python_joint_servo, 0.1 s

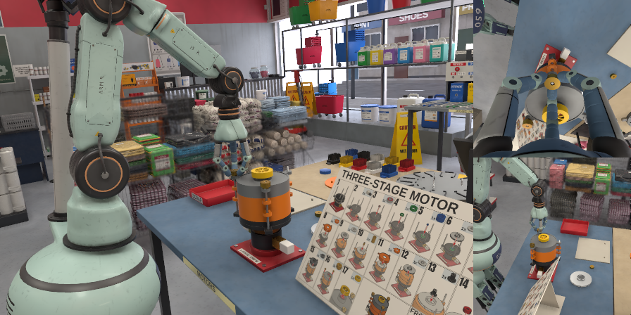R joints 2 -3 126 1 49 3, 331 -9 1039, 0 0 -100, 100 -9 0, 19, tips 0 -17 147, 15 9 147, -15 9 146. Torso joints 273. Base. Camera -186 -898 1327, 50 83 -24, 85 -53 -8
arm.servo_j([0.029, -0.049, 2.193, 0.009, 0.859, 0.058])
arm.gripper.move(0.019)
arm.move_thumb(0.000, -0.017, 0.147)
arm.move_index(0.015, 0.009, 0.147)
arm.move_middle(-0.015, 0.009, 0.146)
torso.move(0.273)
base.move(0.000, 0.000, 0.000)

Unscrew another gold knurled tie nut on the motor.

arm.servo_j([0.028, -0.049, 2.193, 0.008, 0.860, -0.421])
arm.gripper.move(0.004)
arm.move_thumb(0.000, 0.000, 0.139)
arm.move_index(-0.006, -0.005, 0.134)
arm.move_middle(0.005, -0.002, 0.134)
